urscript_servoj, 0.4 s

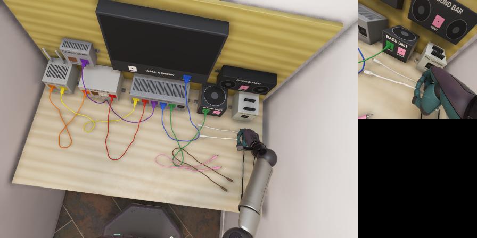R joints 66 76 55 50 -24 47 -34, 624 -401 70, 1 21 -98, 100 -5 0, 0, tips 17 38 107, 19 51 108, 7 45 62, -10 43 56, -22 42 51. Torso joints 620. Base. Camera 311 -27 1158, 33 -6 -94, 11 -99 11
servoj([1.1469, 1.3200, 0.9674, 0.8732, -0.4241, 0.8159, -0.5994])
rq_move(255)
set_thumb([0.017, 0.038, 0.107])
set_index([0.019, 0.051, 0.108])
set_middle([0.007, 0.045, 0.062])
set_ring([-0.010, 0.043, 0.056])
set_little([-0.022, 0.042, 0.051])
set_torso([0.620])
set_base([0.000, 0.000, 0.0000])

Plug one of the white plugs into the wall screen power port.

servoj([1.2071, 1.1117, 1.0194, 0.9696, -0.4024, 0.8531, -0.4873])
set_thumb([0.019, 0.047, 0.102])
set_index([0.021, 0.042, 0.102])
set_little([-0.021, 0.042, 0.051])
